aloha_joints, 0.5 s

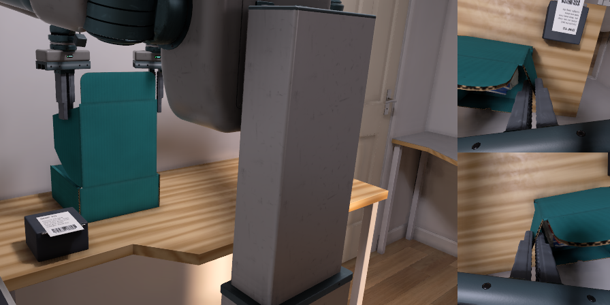R joints 101 32 -106 114 -86 77 -79, 541 -123 301, 0 0 -100, 37 93 0, 6. L joints 103 33 -109 111 -84 75 -90, 558 141 302, 0 0 -100, -25 97 0, 7. Torso joints 888. Base. Camera -571 583 547, 71 -65 -27, -66 -75 6
[1.791, 0.578, -1.900, 1.939, -1.472, 1.316, -1.576, 0.05, 1.763, 0.558, -1.856, 1.982, -1.497, 1.341, -1.372, 0.05, 0.888, 0.000, 0.000, 0.000]

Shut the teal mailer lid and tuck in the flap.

[1.782, 0.563, -1.887, 1.927, -1.474, 1.321, -1.723, 0.06, 1.743, 0.519, -1.829, 1.947, -1.496, 1.355, -1.764, 0.06, 0.888, 0.000, 0.000, 0.000]
